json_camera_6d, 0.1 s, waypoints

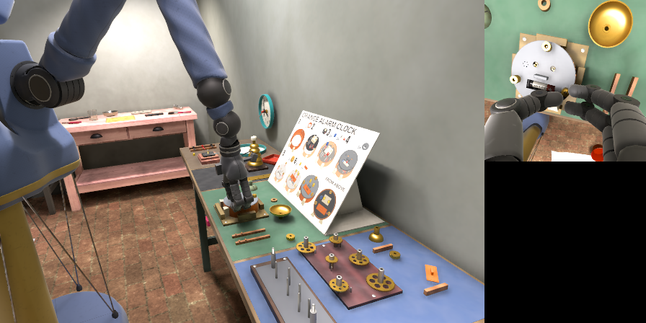R -17 135 961, 9 90 42, 42 35 -84, 4, tips 0 -15 158, 15 14 160, -15 10 159. Base. Camera 1281, -6 -95 -32
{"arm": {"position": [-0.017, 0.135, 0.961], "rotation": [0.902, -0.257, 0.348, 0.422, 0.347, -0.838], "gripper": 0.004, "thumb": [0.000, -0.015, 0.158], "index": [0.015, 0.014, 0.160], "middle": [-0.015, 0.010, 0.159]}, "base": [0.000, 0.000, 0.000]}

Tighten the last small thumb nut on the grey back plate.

{"arm": {"position": [-0.017, 0.132, 0.966], "rotation": [0.933, 0.069, -0.353, -0.347, 0.431, -0.833], "gripper": 0.000, "thumb": [0.000, -0.008, 0.155], "index": [0.015, 0.008, 0.157], "middle": [-0.015, 0.006, 0.157]}, "base": [0.000, 0.000, 0.001]}
